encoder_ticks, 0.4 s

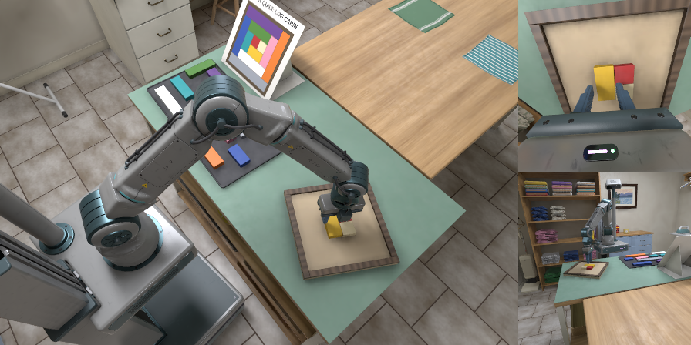R joints 21 45 -27 92 25 49 70, 499 -352 67, 1 0 -100, 80 -60 1, 42. Torso joints 555. Base. Camera 64 -461 973, 38 35 -86, 69 -73 1
2282,2556,1744,3092,2331,2609,2846,42,555,0,0,2048

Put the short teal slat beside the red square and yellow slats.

2170,2469,1742,3211,2305,2568,2881,48,555,0,0,2048
